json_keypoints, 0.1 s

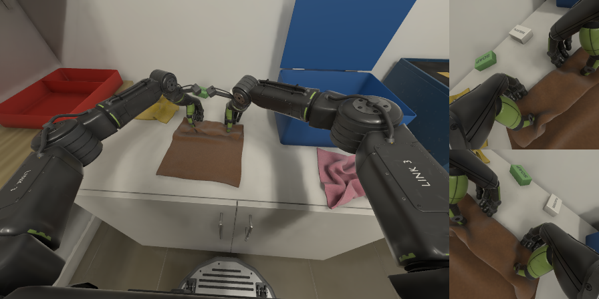R 636 16 20, -15 15 -98, 99 9 -13, 40, tips 15 19 124, 21 74 125, 4 75 125, -13 76 121, -27 77 109. L 652 150 22, -18 -11 -98, -94 32 14, 40, tips 15 -19 124, 21 -75 125, 4 -74 125, -12 -75 122, -28 -77 109. Base. Head 3 49. Camera 101 5 482, 66 3 -75, 5 -100 0
{"right": {"points": [653.8, -1.5, 137.7, 606.5, 13.9, 24.4, 665.9, 19.0, 16.3], "thumb": [15.2, 19.1, 124.4], "index": [21.0, 73.9, 125.2], "middle": [4.0, 74.7, 125.3], "ring": [-12.8, 75.5, 121.4], "little": [-27.2, 76.9, 109.0]}, "left": {"points": [673.7, 162.7, 139.2, 623.6, 159.5, 26.1, 680.0, 140.2, 17.7], "thumb": [15.1, -19.1, 124.0], "index": [21.2, -74.8, 125.1], "middle": [4.2, -73.9, 124.8], "ring": [-12.3, -75.3, 121.6], "little": [-27.6, -77.2, 109.0]}, "base": [0.0, 0.0, 0.000], "head": [0.049, 0.850]}

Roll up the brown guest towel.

{"right": {"points": [652.8, -1.0, 134.4, 605.3, 14.3, 21.1, 664.9, 19.5, 12.9], "thumb": [15.4, 19.0, 124.9], "index": [21.1, 73.7, 125.1], "middle": [4.0, 75.3, 125.5], "ring": [-12.8, 75.4, 121.4], "little": [-27.2, 76.8, 109.0]}, "left": {"points": [673.1, 162.0, 135.9, 622.4, 159.0, 23.0, 679.1, 139.6, 14.3], "thumb": [15.3, -19.0, 123.9], "middle": [4.1, -74.9, 125.2], "ring": [-12.3, -75.2, 120.9], "little": [-27.6, -77.7, 109.0]}, "base": [0.0, -0.1, 0.000], "head": [0.048, 0.850]}
